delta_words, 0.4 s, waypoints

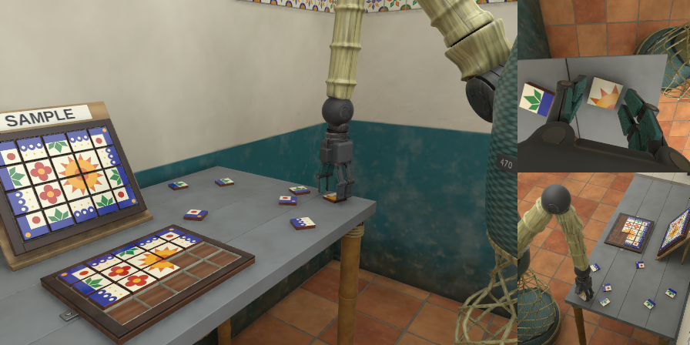R 218 380 1106, 1 100 0, 53 0 -85, 64. Base. Camera 410, 0 28 96, 100 1 0

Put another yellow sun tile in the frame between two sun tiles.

R down 8 tipaway 0
